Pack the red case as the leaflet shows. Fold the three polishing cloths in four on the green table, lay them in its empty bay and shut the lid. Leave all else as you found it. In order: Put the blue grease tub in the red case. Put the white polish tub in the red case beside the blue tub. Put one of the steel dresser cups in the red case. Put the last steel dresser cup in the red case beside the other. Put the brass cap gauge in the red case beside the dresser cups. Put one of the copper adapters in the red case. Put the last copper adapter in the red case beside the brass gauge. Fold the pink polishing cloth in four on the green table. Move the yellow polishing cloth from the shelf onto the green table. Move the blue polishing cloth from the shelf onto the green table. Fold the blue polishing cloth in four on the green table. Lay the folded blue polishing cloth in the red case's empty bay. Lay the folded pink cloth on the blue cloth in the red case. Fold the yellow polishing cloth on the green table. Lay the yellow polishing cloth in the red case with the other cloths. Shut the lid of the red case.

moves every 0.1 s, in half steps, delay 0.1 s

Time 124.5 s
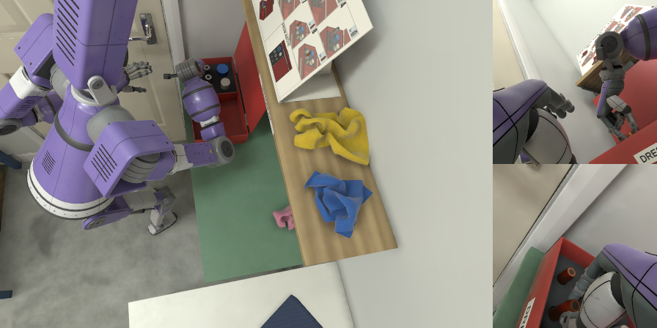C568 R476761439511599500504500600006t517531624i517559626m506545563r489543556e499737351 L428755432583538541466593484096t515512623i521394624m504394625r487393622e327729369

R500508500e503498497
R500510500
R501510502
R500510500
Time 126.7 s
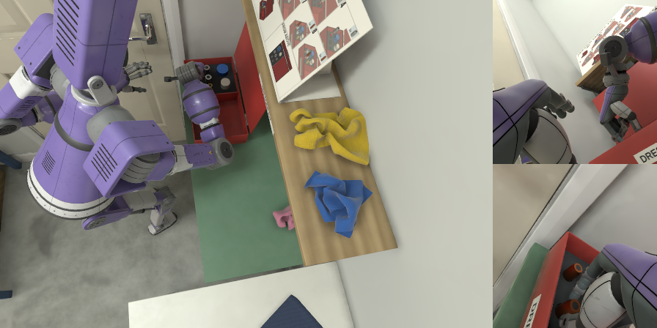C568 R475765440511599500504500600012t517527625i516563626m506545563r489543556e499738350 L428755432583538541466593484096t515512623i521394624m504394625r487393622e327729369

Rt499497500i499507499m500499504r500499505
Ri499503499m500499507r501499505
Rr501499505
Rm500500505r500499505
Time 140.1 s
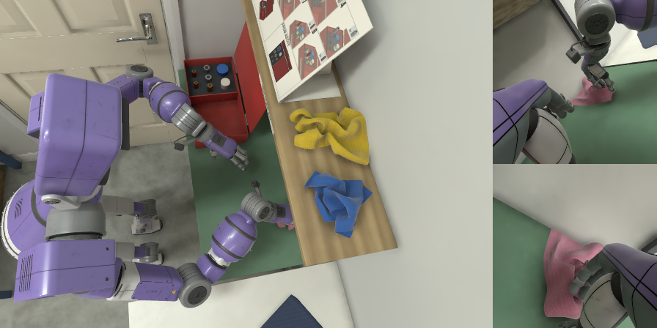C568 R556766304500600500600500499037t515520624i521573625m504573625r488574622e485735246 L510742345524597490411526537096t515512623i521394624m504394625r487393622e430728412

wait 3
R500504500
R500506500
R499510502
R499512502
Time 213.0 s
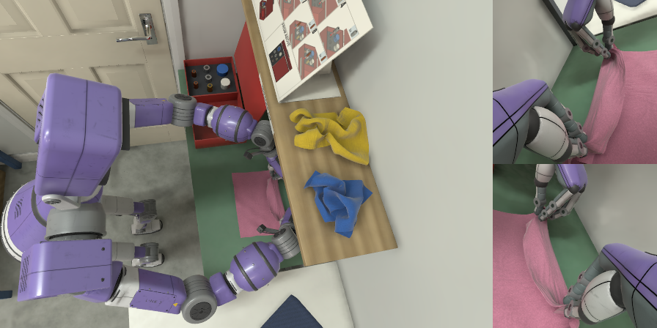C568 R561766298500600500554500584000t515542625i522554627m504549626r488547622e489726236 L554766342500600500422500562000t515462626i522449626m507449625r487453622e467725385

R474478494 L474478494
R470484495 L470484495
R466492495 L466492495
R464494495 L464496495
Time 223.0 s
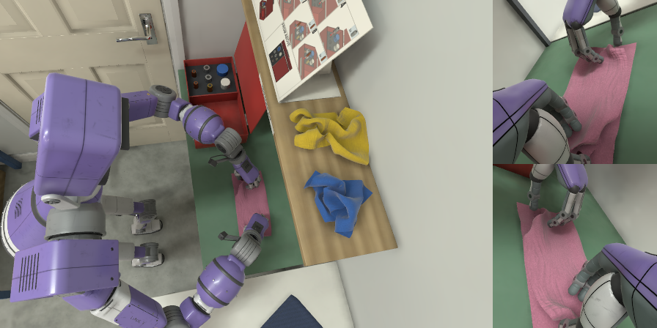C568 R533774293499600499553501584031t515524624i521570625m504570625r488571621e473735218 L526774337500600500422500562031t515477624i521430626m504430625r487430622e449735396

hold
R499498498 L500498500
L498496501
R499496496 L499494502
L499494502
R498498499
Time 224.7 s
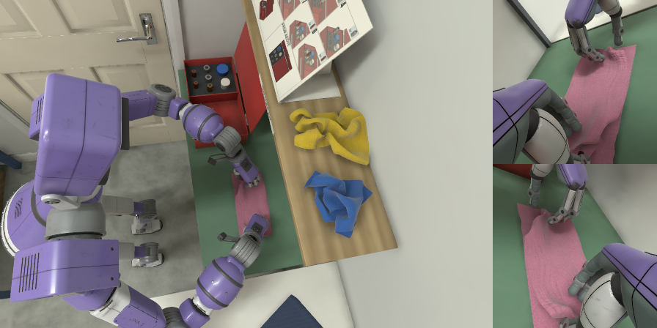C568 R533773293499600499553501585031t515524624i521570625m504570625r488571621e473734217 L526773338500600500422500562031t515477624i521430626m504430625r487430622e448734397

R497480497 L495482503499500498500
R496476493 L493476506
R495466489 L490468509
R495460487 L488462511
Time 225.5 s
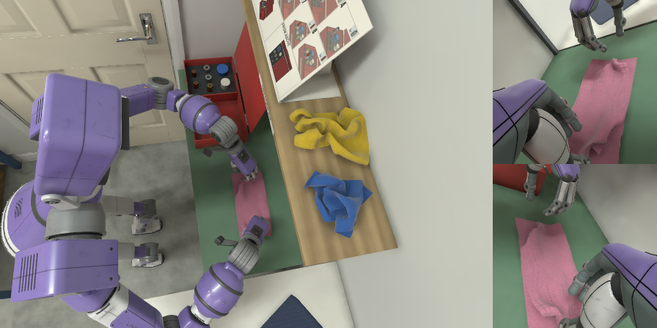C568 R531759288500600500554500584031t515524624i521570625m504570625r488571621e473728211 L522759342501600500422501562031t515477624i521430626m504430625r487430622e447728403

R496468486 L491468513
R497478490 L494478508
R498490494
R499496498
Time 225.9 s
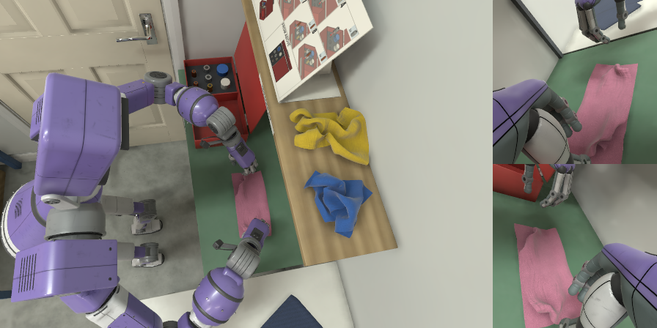C568 R530752285500600500554500584031t515524624i521570625m504570625r488571621e473726209 L520752344501600500422501562031t515477624i521430626m504430625r487430622e447726405

L500500500
hold
hold
R501508504503500497500 L503506497498500499500
R501516510505502497500 L506514492495500495500
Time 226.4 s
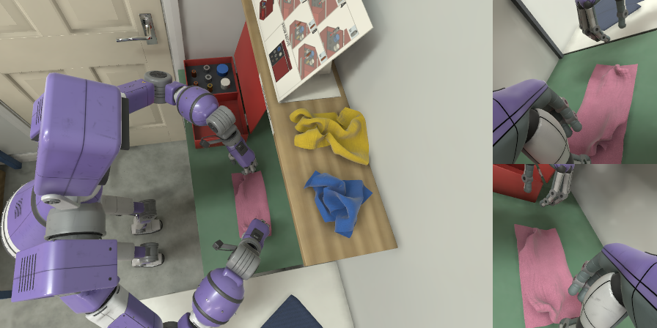C568 R530753285501600501554499584031t515524624i521570625m504570625r488571621e473726209 L520753344501600499422501562031t515477624i521430626m504430625r487430622e447726405

R500528516509502494500 L509528487494502491500
R502536522513502493500 L512538484491502488500
R500544525516502490500 L516544481488502487500
R501544527516502490500 L516544481488502485500
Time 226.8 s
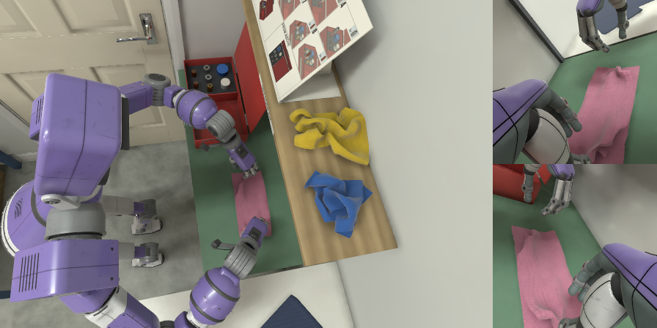C568 R530759289505600508555490583031t515524624i521570625m504570625r488571621e469732209 L523759341507600493423510563031t515477624i521430626m504430625r487430622e443731403

R500544525514502490500 L514542482490502486500
R502542522514502490500 L514540482491502488500
R501538518511502493500 L511538485493502489500
R501530512505502497500 L506532492496502493500
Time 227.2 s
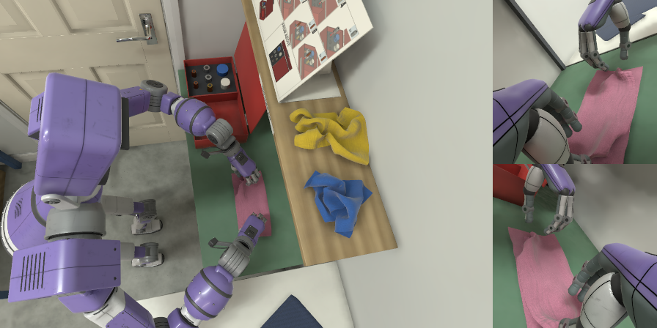C568 R531768295512597519555478581031t515524624i521570625m504570625r488571621e464738211 L526768337516598486425522563031t515477624i521430626m504430625r487430622e440736401

R502526506 L503526497497500497500
R501520502502500499500 L501520498
R500514500 L501514498
R500510500 L499510498
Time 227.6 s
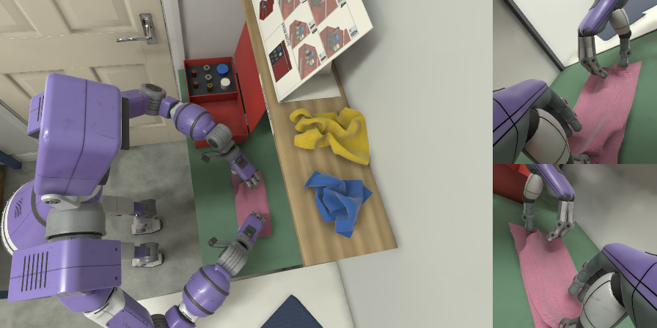C568 R531773296513597520555476580031t515524624i521570625m504570625r488571621e462739212 L527773336519597484426525563031t515477624i521430626m504430625r487430622e439738399

hold
hold
L501500502
hold
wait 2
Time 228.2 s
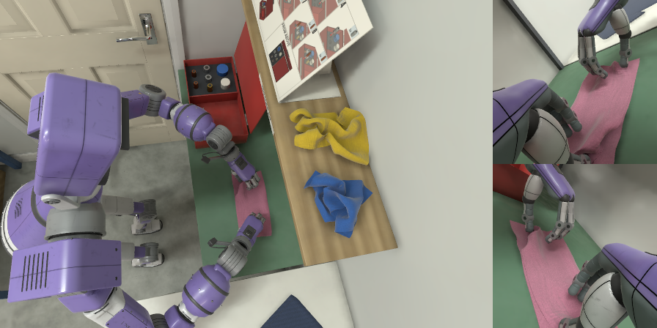C568 R531774296513597520555476580031t515524624i521570625m504570625r488571621e462740212 L527774336519597484426525563031t515477624i521430626m504430625r487430622e439738399

R500502500 L500502500
hold
R499504498 L500504500
R497504497 L498504501
R497504495 L495504503
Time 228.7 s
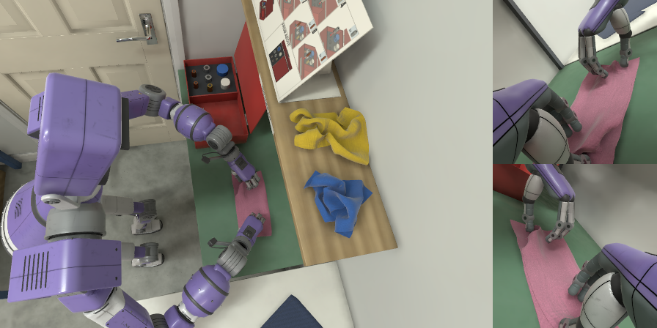C568 R531775296513597520555476580031t515524624i521570625m504570625r488571621e462740212 L527775336519597484426525563031t515477624i521430626m504430625r487430622e439739399

R497502495 L493502506
R496500493 L493500506
R494500493 L493500504
R494500493 L493500506
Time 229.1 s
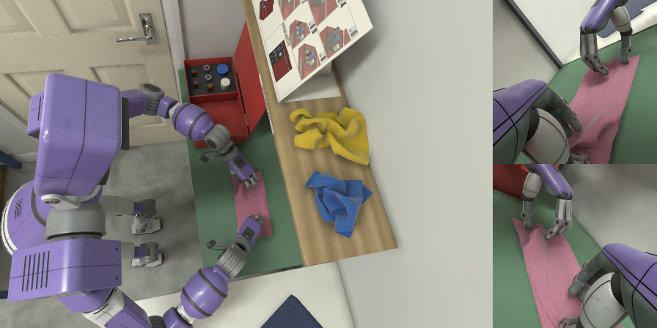C568 R530775294514597520555476580030t515524624i521570625m504570625r488571621e461739211 L525775337519597484426525563031t515477624i521430626m504430625r487430622e437738400

R496500493 L493500506
R496500493 L491500506501502502500
R494500493 L491500506
R496500493 L493500506500500500500
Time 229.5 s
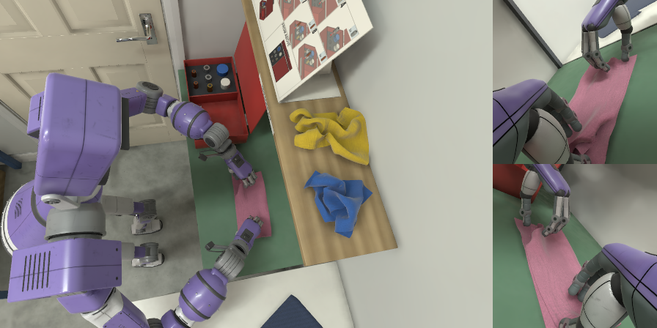C568 R529775293513597520555476580030t515524624i521570625m504570625r488571621e460739209 L523775338518597484426524563031t515477624i521430626m504430625r487430622e436737402

R497500495
hold
L500500500
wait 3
R501500502 L502500499
R503500503 L505498497
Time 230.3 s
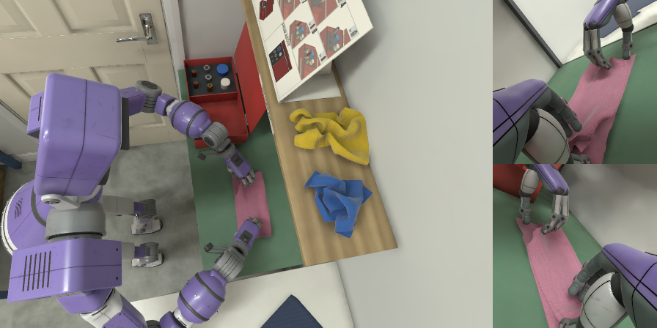C568 R528775292513597520555476580030t515524624i521570625m504570625r488571621e459738209 L523775339518597484426524563031t515477624i521430626m504430625r487430622e435737402

R503498503498502499500 L511498493
R503496505 L514498492
R503496505500500500500 L514498492
R503498505 L514496492
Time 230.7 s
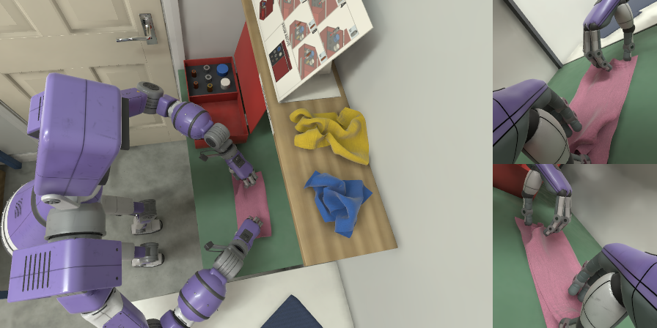C568 R529774293514597519555476580030t515524624i521570625m504570625r488571621e460739210 L526774337518597484426524563031t515477624i521430626m504430625r487430622e438738400

R503500505 L514498492
R504500507 L512500491
R503504505 L509504494
R501506504 L507504496
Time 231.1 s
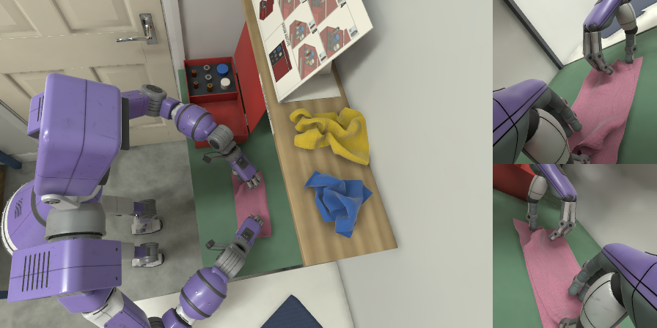C568 R530774294514597520555476580030t515524624i521570625m504570625r488571621e461739211 L528774335518597484426524563031t515477624i521430626m504430625r487430622e440738398

R501506502 L503504497
L499504498
R500502500 L500504500
hold
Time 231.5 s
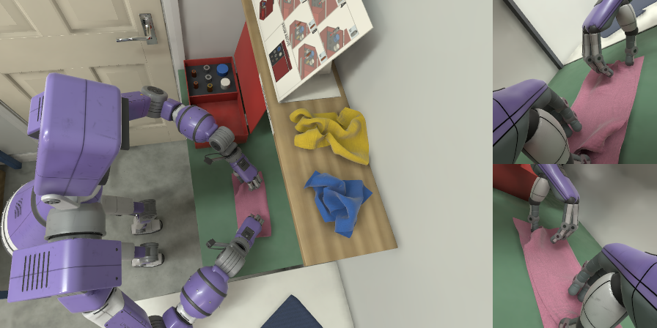C568 R530775295514597520555476580030t515524624i521570625m504570625r488571621e461740211 L529775335518597484426524563031t515477624i521430626m504430625r487430622e440739398

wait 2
Rt500499500
Rt500499501
L500502500
Rt500498501
hold
Lt500500501
R499502498 L498502501
R498502494 L495502503
R496502493 L493502506
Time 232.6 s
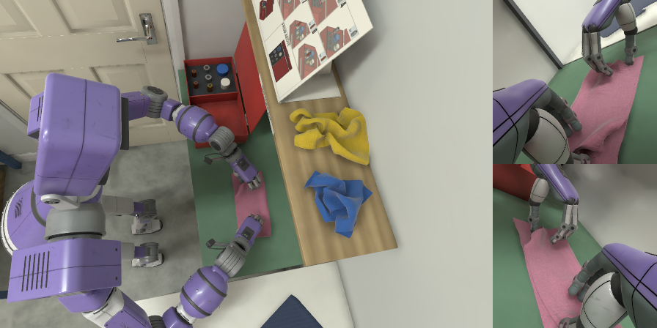C568 R530775295514597519555476580030t515524625i521570625m504570625r488571621e461739211 L528775335518597484426524563030t515475625i521430626m504430625r487430622e440739398

R494504491 L491502506t500502500
R494504491t500497500 L491502506
R496502491 L492504508t500503500
R496502491 L492504508
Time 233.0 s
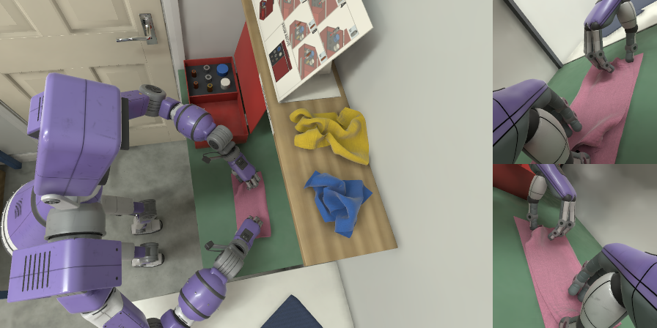C568 R529775293514597519555476580030t515525624i521570625m504570625r488571621e459739209 L527775337518597484426524563028t515474624i521430626m504430625r487430622e438738400

R496502493t500496500 L491502506t500505500
R497504495 L493502506
R497502495 L495504505502500499500t499506501
R497502497t499495501
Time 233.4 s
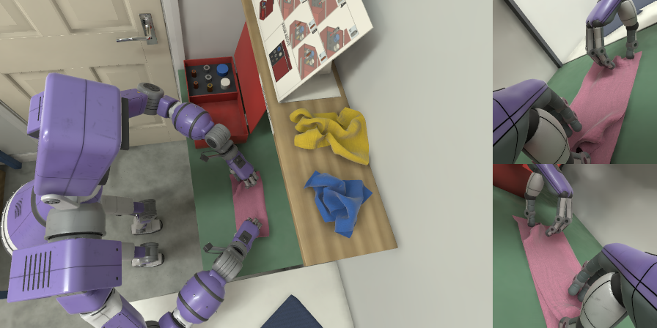C568 R528775291514597520555476580030t516525624i521570625m504570625r488571621e458738208 L525776338519597484426524563029t516474624i521430626m504430625r487430622e437738401

Lt498506501
Lt498507501
Rt498494501
Lt497508501
R499500498t498487500i500506500m500507500r500506500 L501502502t497514501i500494500m500495501r500494500
R499496498t498485500i500507500m500508500r500507500 L501496502t497518500i500493500m500493500r500492500
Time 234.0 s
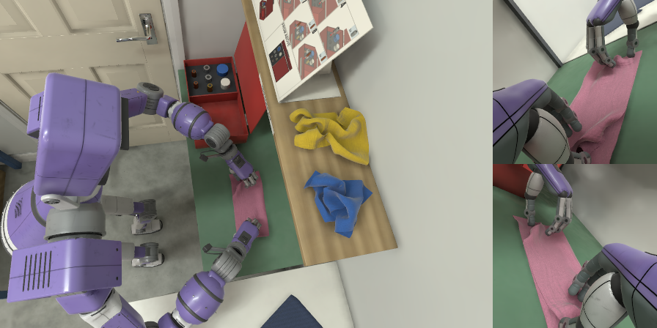C568 R528775291514597520555476580038t515520624i521573625m504573625r488574622e458738208 L525775338519597485426524563036t516478624i521427626m504427625r487426622e437738401

R502486499t499485500 L499488502t497518500r500494500
R502476501500498500500t499489500 L500478500t497514499
R503472505500496500500t501500500 L501472496500504500500t500501500i500499500
R506476509499490502500t501506500 L497474490502510499500t501493500
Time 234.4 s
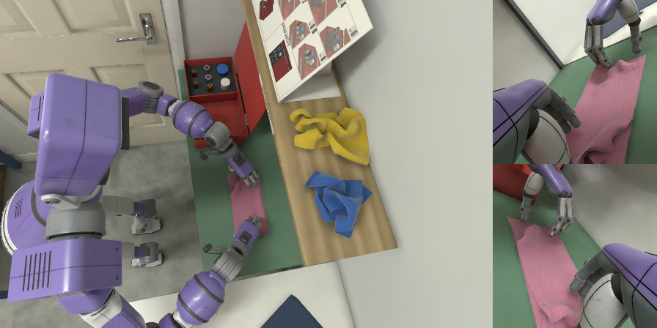C568 R528770292513597519553477581052t514510624i521577625m504577625r488578621e460737207 L525771338518597485427524565053t513492624i521423626m504423625r487422622e438737402

R511482518495482503500t501508500 L496482485506516500500t502491500
R515490525493476504500 L496490478510524499500t501494500
R518496528493472504500 L495496474510528499500
R518498530491470506500 L495498472510528499500
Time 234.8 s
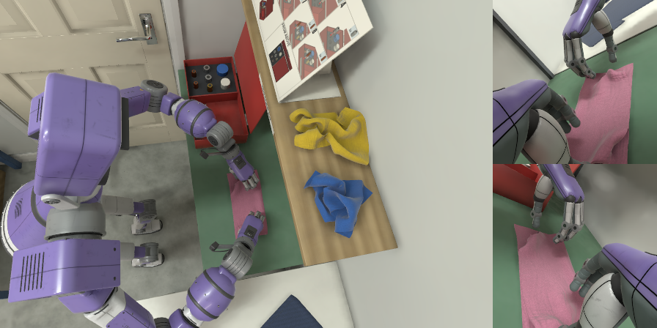C568 R531769296508598517540482590046t515516624i521577625m504577625r488578621e469735212 L524769334517598488438520576046t515484624i521423626m504423625r487422622e442734401

R518496530491470506500 L495498472510528499500
R518496530491470504500 L495498472511530501500
R519498532491470504500 L495498472511530501500
R519498532493470504500 L495498472510530499500
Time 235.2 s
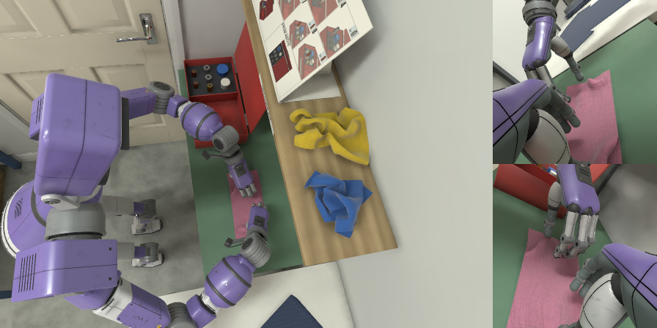C568 R534768302500599511520489597046t515516624i521577625m504578625r488578621e479732223 L523768328514599493456513589046t515484624i521423626m504423625r487422622e449733398

R519498532493470506500 L495498472510530499500
R518498530491470504500 L495498472510528499500
R516500531491472504500 L493500473511528501500
R514502529493474504500 L495502474510526499500
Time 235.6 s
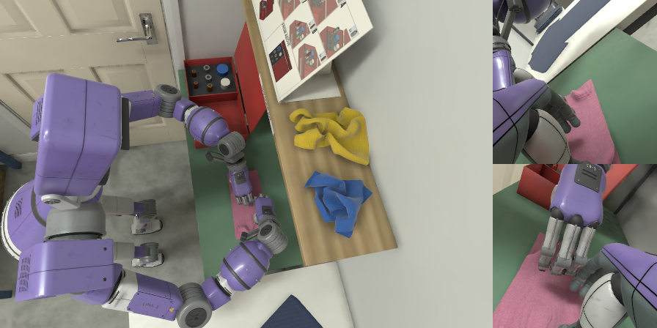C568 R538768309494600504498495600046t515516624i521577625m504578625r488578621e488727237 L521768322514599497477506597046t515484624i521423626m504423625r487422622e456731394

R511508526495480503500 L498508476508520500500
R507514525496488501500 L500514477504512501500
R501522520498494501500 L501520479
R497524519 L501524481502502499500
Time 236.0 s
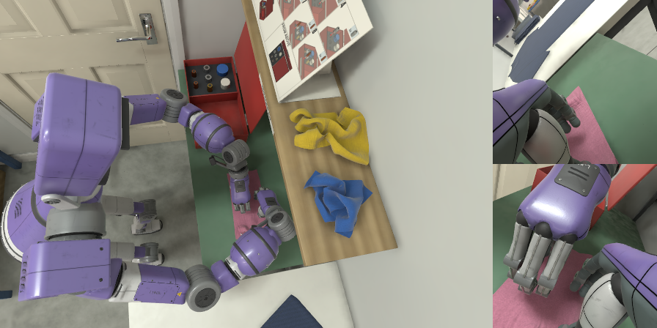C568 R539772314492600501487498599046t515516624i521577625m504578625r488578621e491725246 L521772317513599500487502599046t515484624i521423626m504423625r487422622e459731389

R496522516 L502520483
R499516511 L503514487500500500500
R500508506 L501510496
L499504498
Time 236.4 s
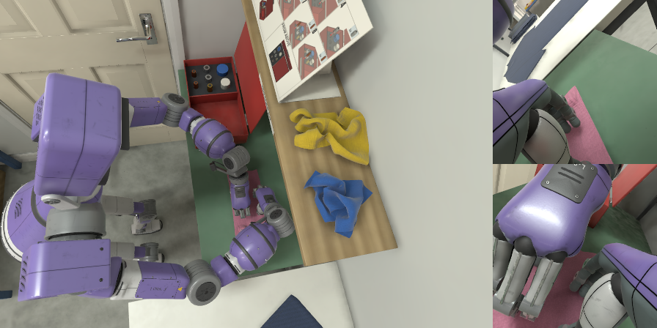C568 R539774317492600501487498599046t515516624i521577625m504578625r488578621e491726249 L521775315513599500488501599046t515484624i521423626m504423625r487422622e460733387

hold
hold
hold
R500502500 L500502500
R500504500 L502504499
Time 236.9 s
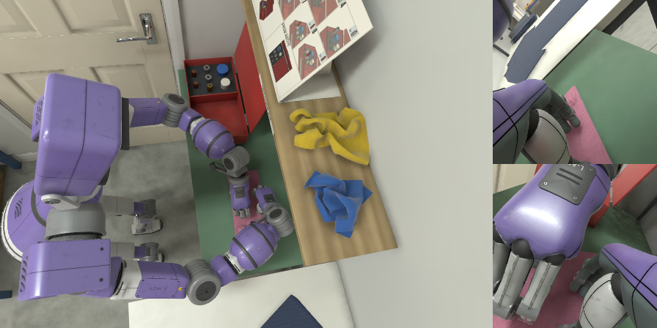C568 R539775317492600501487498599046t515516624i521577625m504578625r488578621e491726249 L521775315514599500487501599046t515484624i521423626m504423625r487422622e460733387

R500506500 L502506499
R500508500 L500506500
R498508501 L500508500
R498506501 L501508502
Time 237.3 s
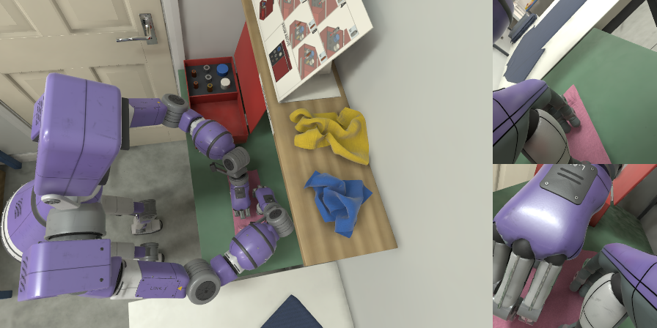C568 R539776317492600501487498599046t515516624i521577625m504578625r488578621e491726249 L521776315514599500487502599046t515484624i521423626m504423625r487422622e460733387

R500504500 L500506500
hold
R500502500
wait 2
Rt500504500i500495500m500495500r500495500 Lt500496500i500506499m500504500r500505500
R500504500 L501504502i500506500
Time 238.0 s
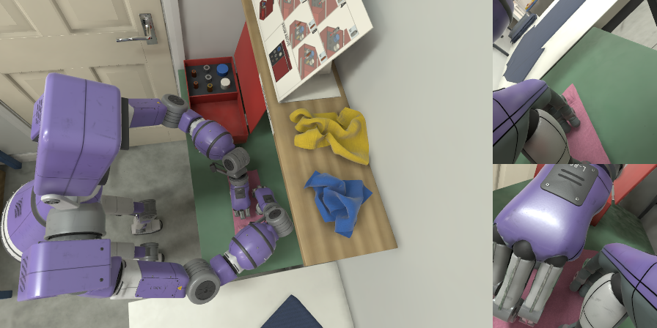C568 R539776317492600501487498599044t515517624i521576625m504576625r488577621e491726249 L521776315514599500487502599044t515483624i521424625m504424625r487424622e459733387

R500506500t500504500i500495500m500495500r500495500 L502506501t500496500m500504500r500505500
Rt500504500i500496500m500495500r500495500 Lt500496500i500504500m500504500r500505500
R500508500500500500500t500504500i500496500r500495500 Lt500496500i500505500m500504500r500505500
Rt500504500i500496500m500495500r500495500 Lt500496500i500505500m500504500r500505500
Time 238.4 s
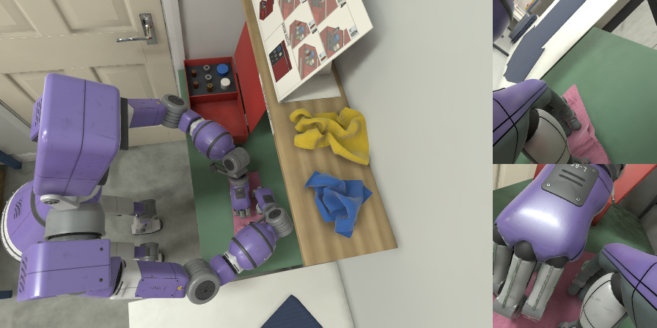C568 R539777317493600501487498599034t515520624i521569625m504569625r488569621e491726249 L522777314514599500488502599033t515478624i521431625m504430625r487432622e459733386

Rt500505500i500496500m500496500r500495500 L501508502t500496500i500505500m500504500r500505500
R500506500i500496500m500496500r500495500 Lt500496500i500505500m500504500r500505500
Rt500505500i500496500m500496500r500495500 L501506502t501496500i500505500m500504500r500505500
Rt500505500i500496500m500496500r500495500 Lt501495500i500505500m500504500r500505500
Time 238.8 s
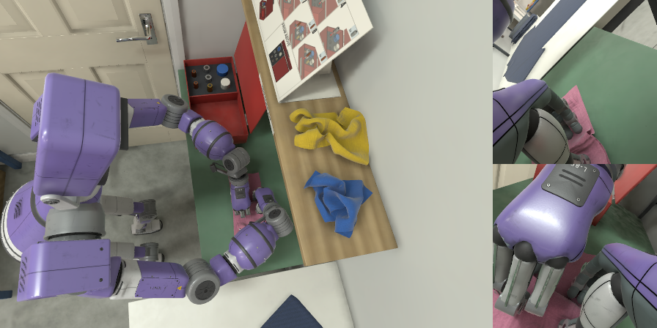C568 R539777317493600501487498599025t516524624i521564625m504564625r488562622e491726249 L522776314514599500487502599024t515474624i521436626m504435625r487438622e459734386

R500508500t499505500i500496500m500496500r500495500 Lt501495500i500506500m500504500r500505500
Rt499505500i500495500m500496500r500495500 L499508502t500495500i501506500m500504500r500505500
Rt499506500i500495500m500496500r500495500 Lt500495500i501506500m499504500r500505500
R500506500t500506500i500495500m500496500r500495500 Lt500495500i500506500m499504500r500506500
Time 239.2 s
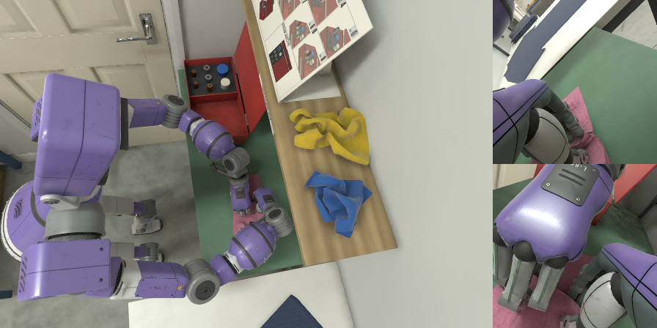C568 R539777317493600501487498599016t515528625i521559625m504560625r488557622e491726249 L522776314514599500487502599013t515469624i521442626m504440625r487443622e459734386

Rt500506500i500495500m500496500r500495500 Lt500495500i500506500m500504500r500506500
R500508500t500506500i500495500m500495500r500495500 Lt500495500i500506500m500505500r500506500
Rt500507500i500494500m500495500r500495500 L501508504t500494499i500501499m500505500r500506500
Rt500502499i500494499m500495500r500495500 Lt500493499m500505500
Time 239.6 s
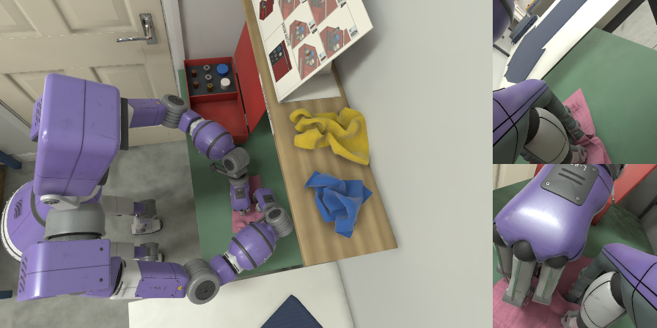C568 R539776317493600501487498599008t516531626i521554626m504556626r488550622e491726249 L522776314514599500487502599004t514465625i521445626m504446625r487451622e459733386

Ri500492498m500494500 L501508502t501493499m500505500
R499508498t500514496i500493497m500497498 Lt501495500m500505500
Rt501530490i499486494m501494496 Lt501498500m500506500
Rt503542480i498480489m501491494 Lt502489496i500505498m501503498
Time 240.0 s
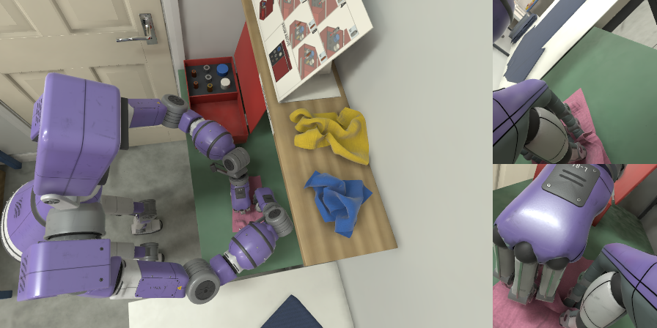C568 R539777317493600501487498599000t518536624i523550625m504552624r488547622e491727249 L522776314514599500488502599001t514463625i521445625m503450626r487453622e460733386

Rt503540478i496478488m501491495 L499506502t504474490i499514495m501507496
Lt506461480i498521490m501511493
Ri497476488 Lt507460477i498522489m501513493
R500508500t504539479m500490495 L501508502
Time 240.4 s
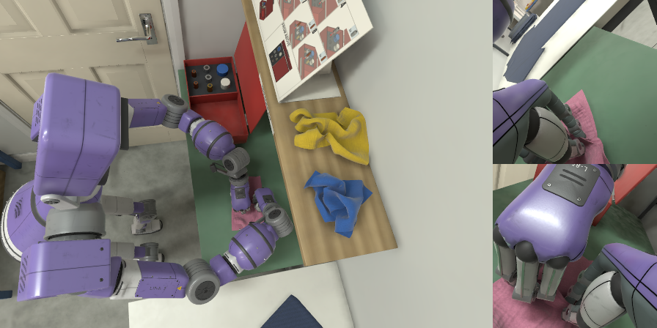C568 R539777317492600501487498599000t517537624i521551626m505552624r488547622e491727249 L522776314514599500488502599000t514459624i522448625m504450625r487453622e459733386

Lt507462478
Rt503539479i497475487m500489495
R502508499i497474487 Li497521489
hold
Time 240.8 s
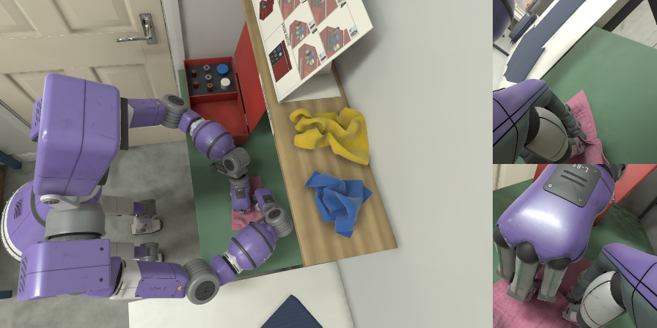C568 R539777317492600501487498599000t517538624i521552626m503552625r488547622e491727249 L522776314514599500488502599000t515459624i522448625m506449626r487453622e460733386

Rt504540478
Rm502489494
Ri497474486
R502506499
hold
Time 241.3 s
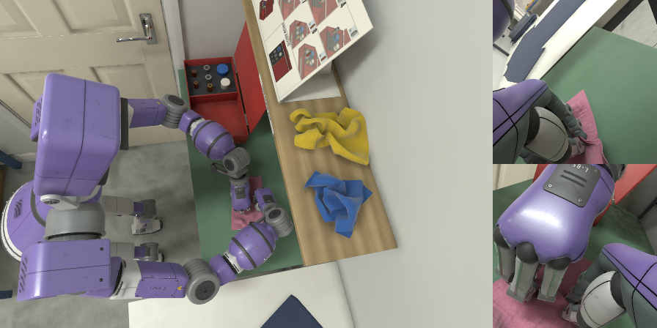C568 R539777317492600501487498599000t517538624i521552626m501551624r488547622e491727249 L522776314514599500488502599000t515459624i523448625m506449626r487453622e460733386

hold
R500508500
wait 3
R502506499
hold
hold
R499502498 L496504501
R498496499 L494498502
R498484499 L494486500
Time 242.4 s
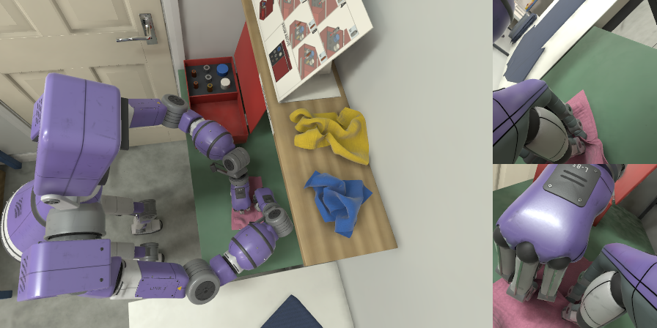C568 R538776317492600501487498599000t517538624i521552626m501551624r488547622e490727249 L521776315514599500487501599000t515459624i523448625m506449626r487452622e459733387

R496474499 L491476498
R494468500 L491468498
R491466498 L489466499
R491464498 L487466499
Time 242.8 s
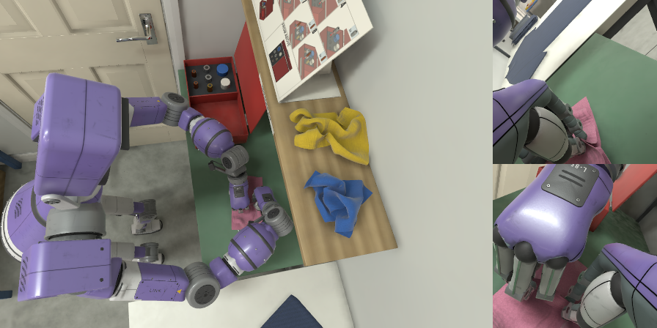C568 R537769316493600501487498599000t518538624i521552626m502551624r488547622e491726246 L519769314514599500487501599000t515459624i523448625m506449626r487452622e460732388

R487464499 L485466500
R480460503 L478460502500498500500
R472456503m503490495 L469456502
R468454504500498500500 L466454503500498500500
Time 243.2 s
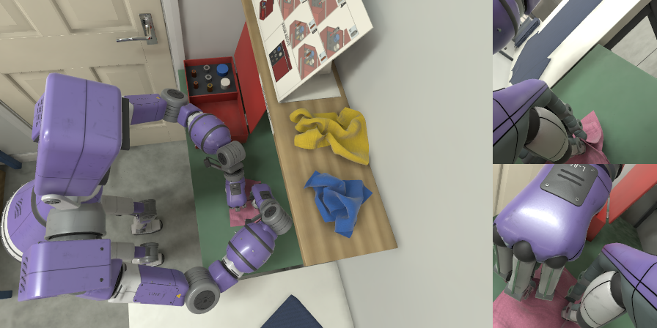C568 R533761317493600501487498599000t518538624i521552626m502550624r488547622e491725242 L515761315514599500487501599000t515459624i523448625m506449626r487452623e459729391

R466454505500496500500 L464454503498496501500
R464452505 L464454503
R465452507500498500500 L462454506501498502500
R466458513 L463460510501498502500
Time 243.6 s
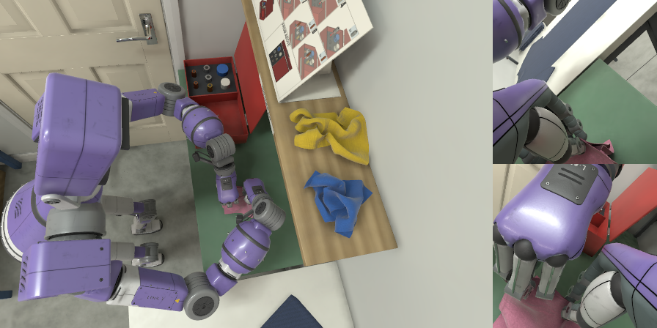C568 R525751318493600501485498599000t518538624i521552626m502550624r488547622e491724239 L507751316514599500485502599000t515458624i523448625m506449626r487452623e458727396

R468464519501498502500 L467466517
R471476532 L471478530
R477486545500498500500 L474488544500498500500
R479496553 L476496552
